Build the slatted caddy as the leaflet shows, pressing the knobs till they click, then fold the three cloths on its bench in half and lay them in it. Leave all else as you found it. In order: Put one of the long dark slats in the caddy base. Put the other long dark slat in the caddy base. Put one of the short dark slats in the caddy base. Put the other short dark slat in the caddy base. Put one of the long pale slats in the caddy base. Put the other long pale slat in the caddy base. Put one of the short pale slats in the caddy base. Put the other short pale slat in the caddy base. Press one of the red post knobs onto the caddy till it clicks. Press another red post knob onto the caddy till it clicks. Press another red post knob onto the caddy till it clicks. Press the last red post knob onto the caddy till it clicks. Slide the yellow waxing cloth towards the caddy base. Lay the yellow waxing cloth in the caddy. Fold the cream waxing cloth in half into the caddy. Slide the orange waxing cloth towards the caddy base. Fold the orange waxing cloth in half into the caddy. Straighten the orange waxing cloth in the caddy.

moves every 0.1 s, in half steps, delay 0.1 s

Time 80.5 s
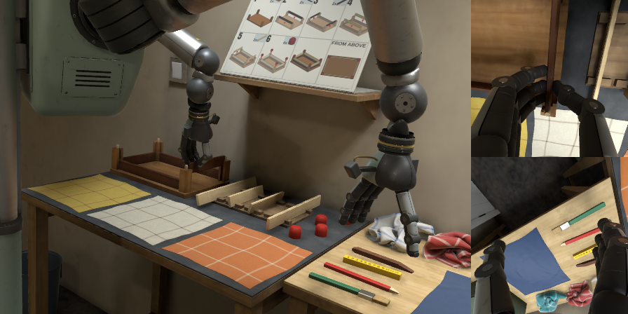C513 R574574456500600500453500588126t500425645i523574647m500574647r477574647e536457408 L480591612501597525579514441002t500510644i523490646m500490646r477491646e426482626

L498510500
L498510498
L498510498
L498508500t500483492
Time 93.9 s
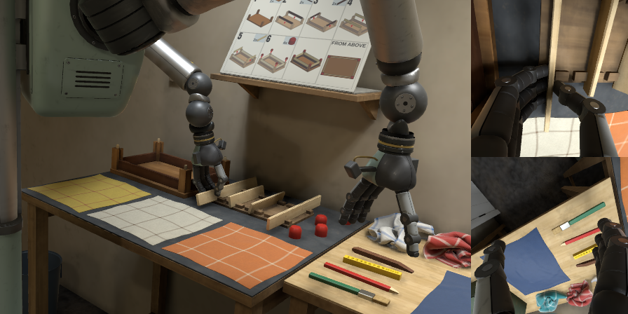C513 R573574456500600500453500588126t500425645i523574647m500574647r477574647e536457408 L495606595525597503579481442002t500512644i523492647m500492646r477493647e423496626

hold
hold
hold
hold
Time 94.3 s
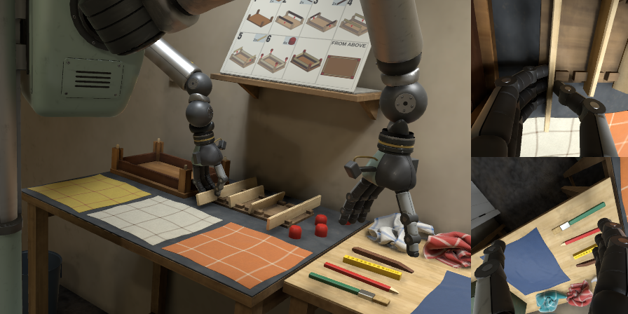C513 R573574456500600500453500588126t500425645i523574647m500574647r477574647e536457408 L495606595525597503579481442002t500512644i523492647m500492646r477493647e423496626

hold
hold
hold
hold
hold
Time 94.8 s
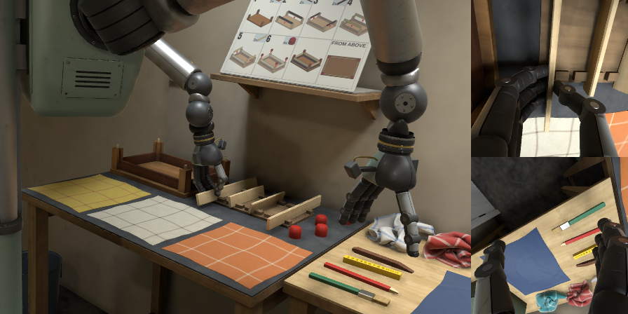C513 R573574456500600500453500588126t500425645i523574647m500574647r477574647e536457408 L495606595525597503579481442002t500512644i523492647m500492646r477493647e423496626

hold
hold
hold
hold
